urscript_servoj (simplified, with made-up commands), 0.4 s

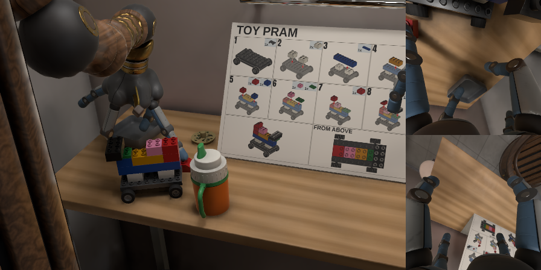R joints 70 38 -90 97 38 -95 -66, 603 -336 220, 0 0 -100, 0 100 0, 195, tips 0 -110 179, 109 0 179, 0 109 179, -109 0 179. L joints -72 25 109 86 -38 -72 -26, 512 357 53, -2 26 -97, -100 -7 0, 77, tips 0 48 179, 148 0 156, 0 -48 178, -146 0 157. Torso joints 628. Base. Camera -314 -594 716, 66 58 -48, 62 -78 -10
right: servoj([1.2210, 0.6551, -1.5752, 1.6878, 0.6594, -1.6591, -1.1458])
right: rq_move(0)
right: set_thumb([0.000, -0.110, 0.179])
right: set_index([0.109, 0.000, 0.179])
right: set_middle([0.000, 0.109, 0.179])
right: set_ring([-0.109, 0.000, 0.179])
left: servoj([-1.2583, 0.4430, 1.8974, 1.5044, -0.6626, -1.2488, -0.4512])
left: rq_move(155)
left: set_thumb([0.000, 0.048, 0.179])
left: set_index([0.148, 0.000, 0.156])
left: set_middle([0.000, -0.048, 0.178])
left: set_ring([-0.146, 0.000, 0.157])
set_torso([0.628])
set_base([0.000, 0.000, 0.0000])

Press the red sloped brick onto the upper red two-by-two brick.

right: servoj([1.2197, 0.6554, -1.5746, 1.6880, 0.6595, -1.6600, -1.1448])
left: servoj([-1.2560, 0.4688, 1.8522, 1.4660, -0.7252, -1.2361, -0.3765])
left: set_thumb([0.000, 0.049, 0.178])
left: set_index([0.142, -0.001, 0.160])
left: set_middle([0.000, -0.049, 0.178])
set_base([0.000, 0.000, -0.0002])
